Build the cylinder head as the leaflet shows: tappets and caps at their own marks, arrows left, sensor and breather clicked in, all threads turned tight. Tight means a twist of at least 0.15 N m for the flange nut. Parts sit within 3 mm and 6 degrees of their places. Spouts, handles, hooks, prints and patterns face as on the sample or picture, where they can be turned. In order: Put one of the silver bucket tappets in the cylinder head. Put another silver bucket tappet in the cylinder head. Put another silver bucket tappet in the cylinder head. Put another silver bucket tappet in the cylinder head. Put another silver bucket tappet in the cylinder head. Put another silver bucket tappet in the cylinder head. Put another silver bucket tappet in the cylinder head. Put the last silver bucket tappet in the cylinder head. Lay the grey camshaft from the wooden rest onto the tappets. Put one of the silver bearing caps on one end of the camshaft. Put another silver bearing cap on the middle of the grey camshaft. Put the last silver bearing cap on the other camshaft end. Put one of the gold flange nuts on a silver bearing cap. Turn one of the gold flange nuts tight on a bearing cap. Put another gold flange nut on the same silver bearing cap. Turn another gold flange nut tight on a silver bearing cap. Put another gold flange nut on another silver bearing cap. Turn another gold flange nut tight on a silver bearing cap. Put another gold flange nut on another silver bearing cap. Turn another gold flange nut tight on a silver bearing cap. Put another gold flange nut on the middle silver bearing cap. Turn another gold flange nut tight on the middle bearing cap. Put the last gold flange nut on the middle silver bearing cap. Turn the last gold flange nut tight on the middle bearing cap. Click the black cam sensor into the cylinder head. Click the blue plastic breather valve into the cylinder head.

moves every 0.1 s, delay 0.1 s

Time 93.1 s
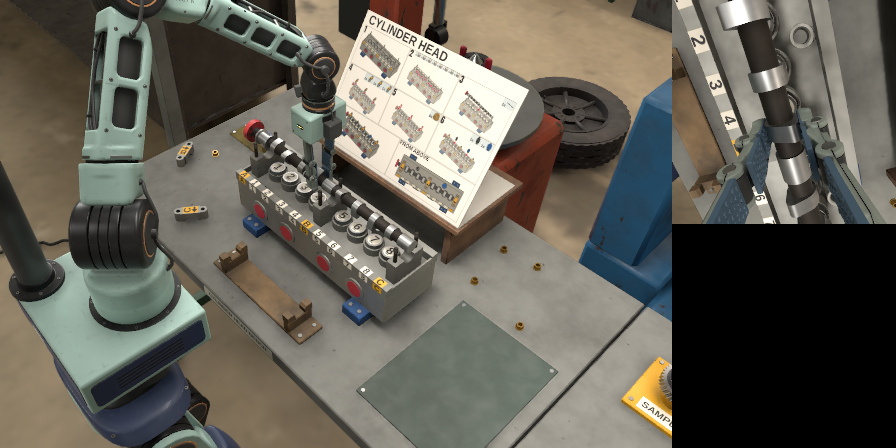C546 R489732508499600500573501569029e422616478

hold
hold
R499495499
R499498499
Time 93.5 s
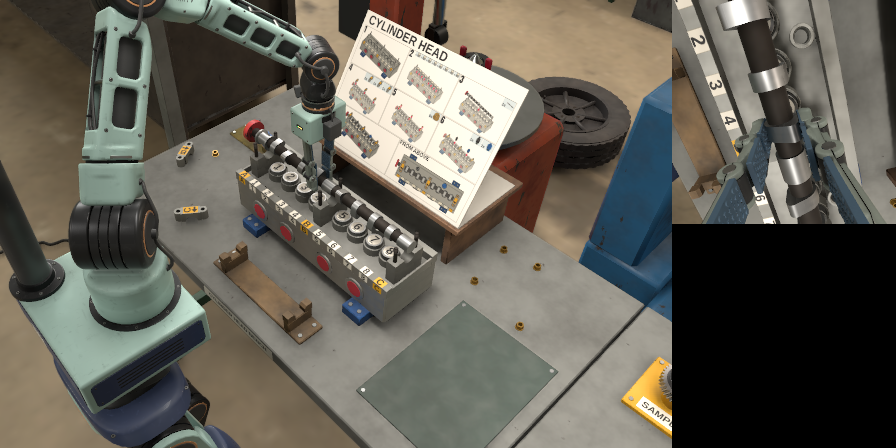C546 R489733508499600500573501569029e421616478

R499500499
R500501499
R500501499
R499502499
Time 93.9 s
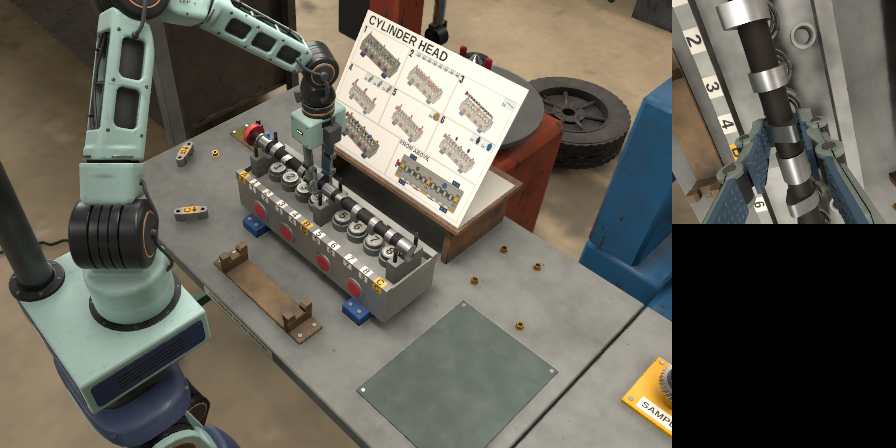C546 R489736508499600500573501569029e422617479

R499502499
R499502499
R500499499
R499496499
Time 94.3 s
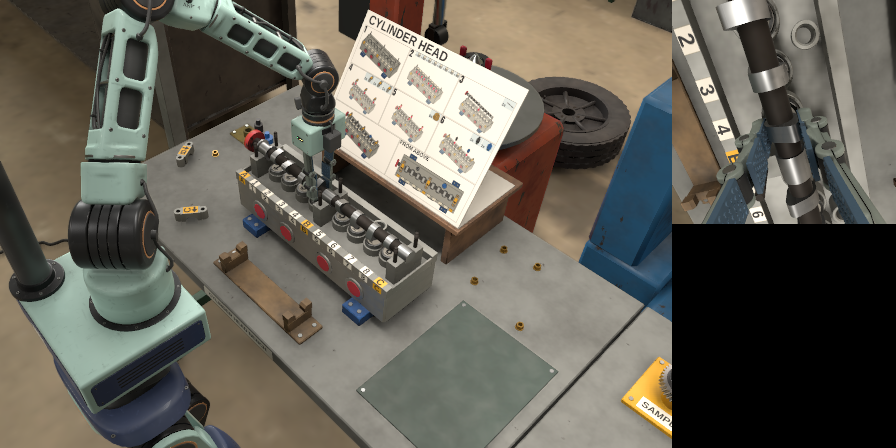C546 R489740508499600500573501569029e423619480

hold
hold
R499501500501500500513
hold
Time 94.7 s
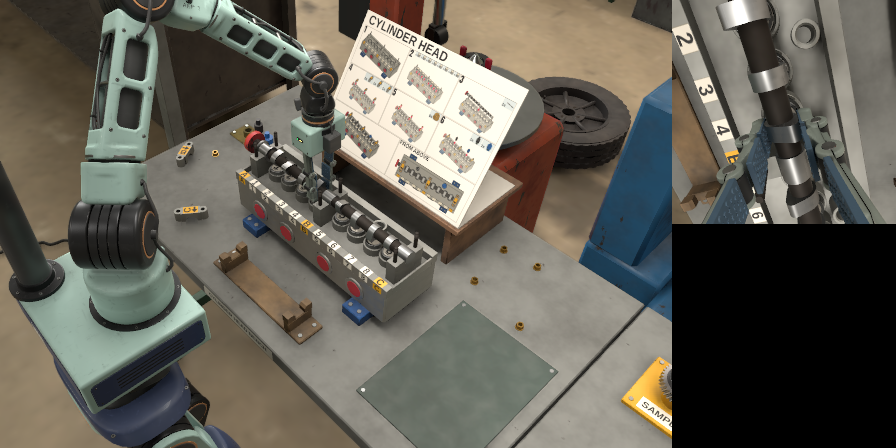C546 R489740508499600500573501569029e423619481

hold
hold
R499497499
R500490499
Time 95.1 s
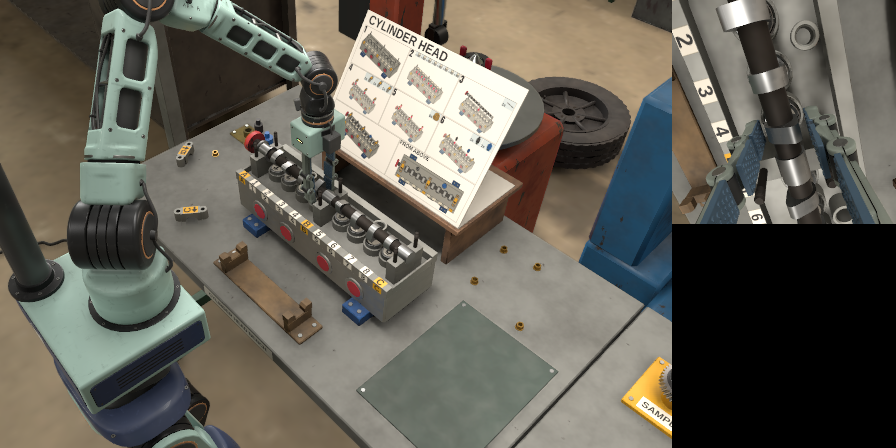C546 R489740508499600501573500569042e424619481

R499478499
R498465500499499500500
R494462501499498500494
R489468503500496500500
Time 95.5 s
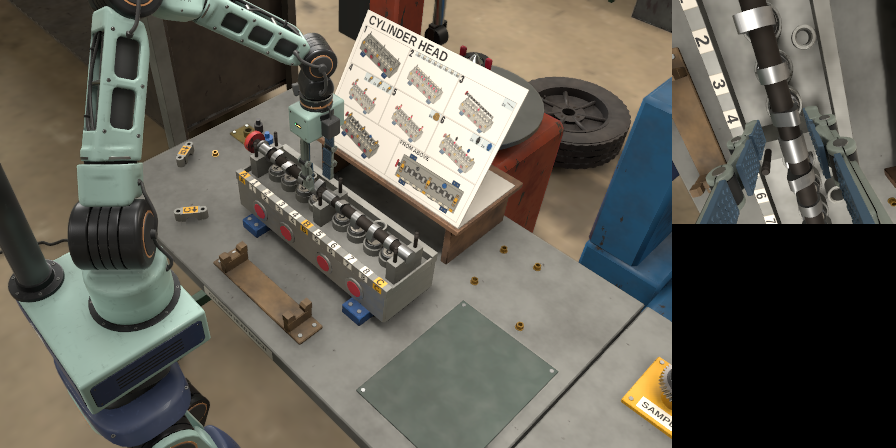C546 R489729508499600500572500569042e421615476

R479480506500492500500
R466493509499488500500
R455502511499485500500
R450507513500483501500
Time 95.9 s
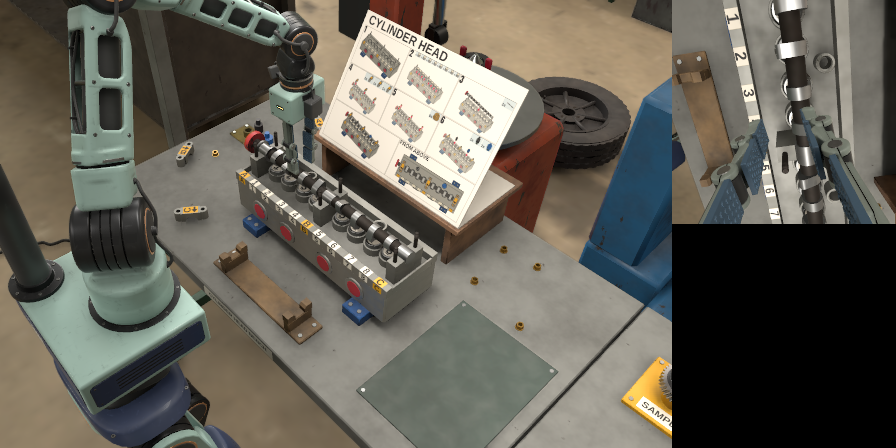C546 R477722511500600500562500579036e415609469

R449511513500482501500
R449514513500482500500e480499494
R449517513500482500500
R451521513500483500500
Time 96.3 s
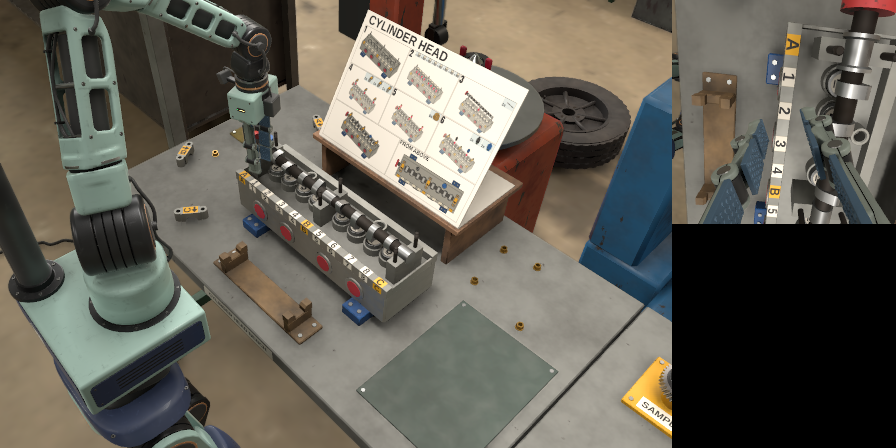C546 R455727516500600500539500592036e407607465

R453525512500484501500
R454528512500484501500
R456530512500484501500
R459534511500486500500
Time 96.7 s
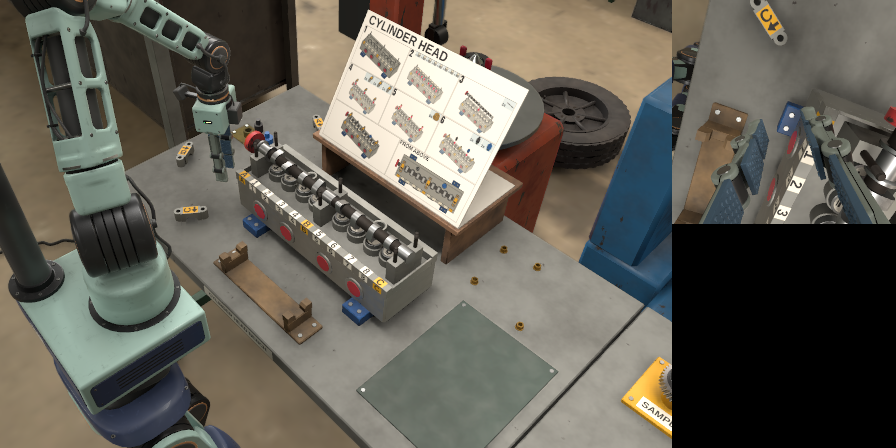C546 R435739521499600499515501599036e400609466

R462537510501487500500
R463539509501487501500
R468538508500489501500
R475536507500491501500e489522519
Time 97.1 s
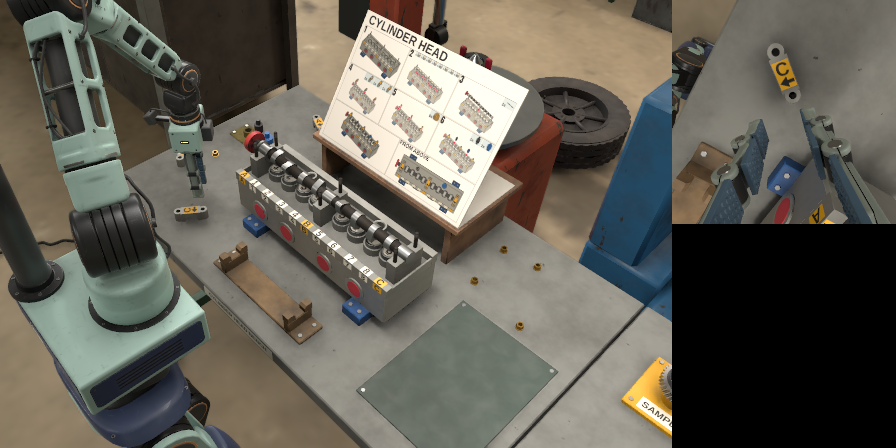C546 R418755525500600499495501600036e394617474

R482529505501494500500e492518514
R489519503501496500500e497511509
R495510501
hold
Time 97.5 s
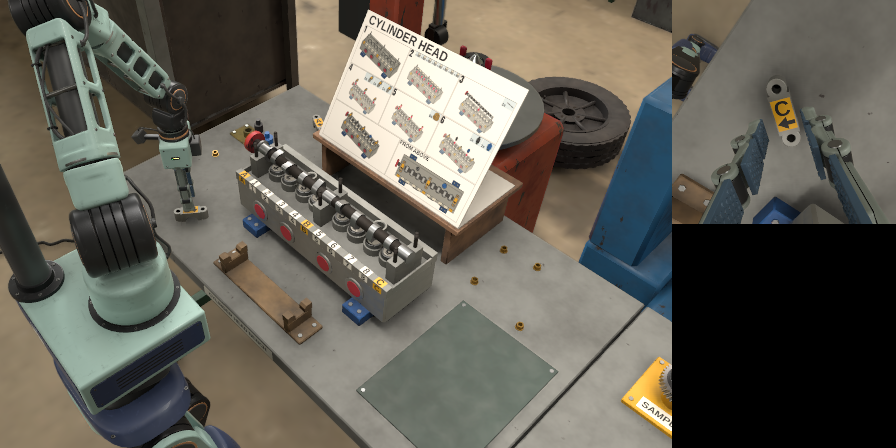C546 R412765527500600499487501599036e390625480

hold
hold
R500500500
R500501500
R500504500
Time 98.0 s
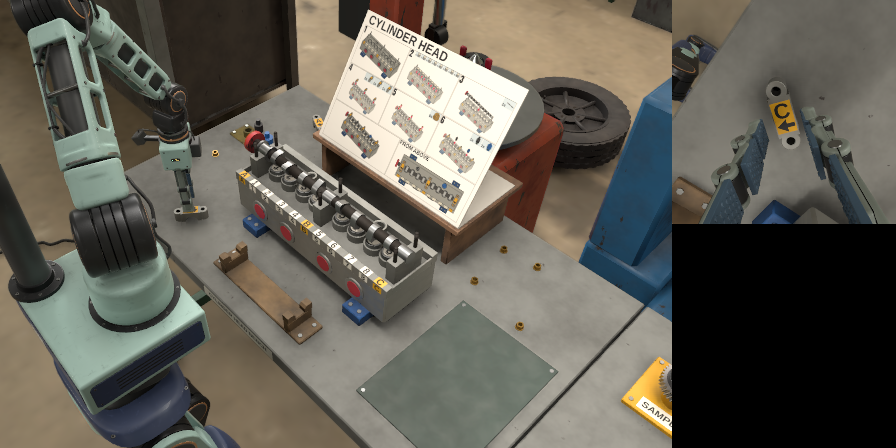C546 R411766527499600500486500599036e390625481

R500507500
R500510500
R500513500500499500500
R500512500
